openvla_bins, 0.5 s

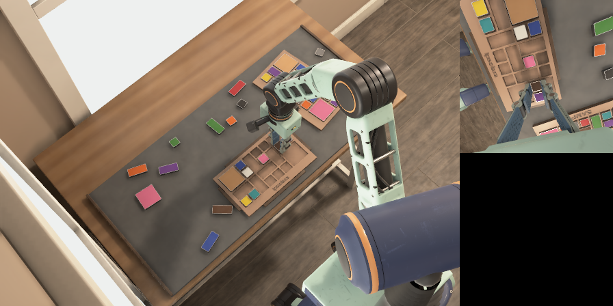R 139 -29 1674, 6 43 90, -66 -66 36, 23. Base. Camera 1547, -7 -43 -90

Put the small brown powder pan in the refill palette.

128 128 128 128 128 128 71 128 128 128
